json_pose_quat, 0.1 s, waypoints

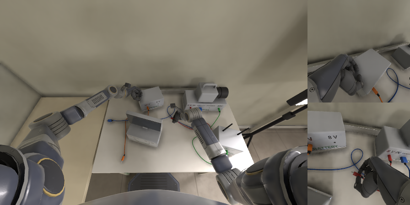R 455 -131 40, -15 41 -90, 90 -32 -29, 0, tips 18 36 106, 19 56 108, 7 45 63, -10 43 56, -22 42 51. L 594 85 107, -15 -66 -74, -99 11 11, 4, tips 17 -33 106, 18 -60 107, 6 -44 74, -10 -40 66, -22 -39 60. Base. Head 0 56. Camera 97 1 778, 56 0 -83, 0 -100 0
{"right": {"position": [0.455, -0.131, 0.040], "rotation": [0.216, -0.810, -0.543, -0.052], "gripper": 0.000, "thumb": [0.018, 0.036, 0.106], "index": [0.019, 0.056, 0.108], "middle": [0.007, 0.045, 0.063], "ring": [-0.010, 0.043, 0.056], "little": [-0.022, 0.042, 0.051]}, "left": {"position": [0.594, 0.085, 0.107], "rotation": [0.300, 0.636, -0.682, 0.201], "gripper": 0.004, "thumb": [0.017, -0.033, 0.106], "index": [0.018, -0.060, 0.107], "middle": [0.006, -0.044, 0.074], "ring": [-0.010, -0.040, 0.066], "little": [-0.022, -0.039, 0.060]}, "base": [0.000, 0.000, 0.000], "head": [0.002, 0.978]}

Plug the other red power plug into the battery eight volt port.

{"right": {"position": [0.477, -0.102, 0.043], "rotation": [0.238, -0.879, -0.408, -0.061], "gripper": 0.001, "thumb": [0.019, 0.043, 0.103], "index": [0.020, 0.048, 0.103], "middle": [0.007, 0.045, 0.062], "ring": [-0.010, 0.043, 0.055]}, "left": {"position": [0.591, 0.082, 0.094], "rotation": [0.311, 0.637, -0.680, 0.190], "gripper": 0.013, "index": [0.013, -0.078, 0.114], "middle": [0.005, -0.044, 0.074], "ring": [-0.010, -0.041, 0.066], "little": [-0.021, -0.039, 0.060]}, "head": [-0.007, 0.972]}
